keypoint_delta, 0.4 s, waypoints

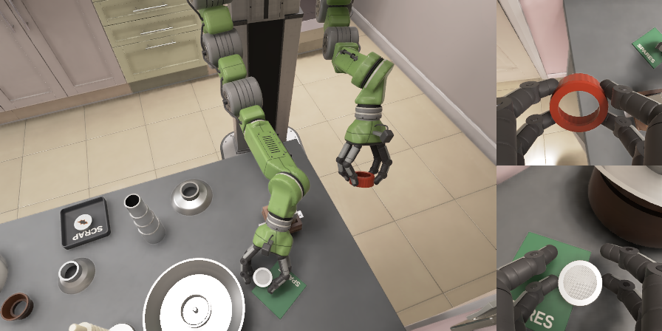R 19 796 207, -25 73 -64, -93 0 37, 43, tips 18 -29 146, 18 30 147, -18 32 147, -18 -31 147. L 274 662 419, 0 79 -61, -98 -12 -15, 39, tips 19 27 146, 18 -28 145, -18 -28 145, -18 28 145. Base. Camera 828, -2 82 57, 100 2 0

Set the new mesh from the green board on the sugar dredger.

R500499499463501518537500487t500512496i500483494m500482494r500518494 L501499499511503504483500499t499470488i505544477m505544477r505458480 B500500500
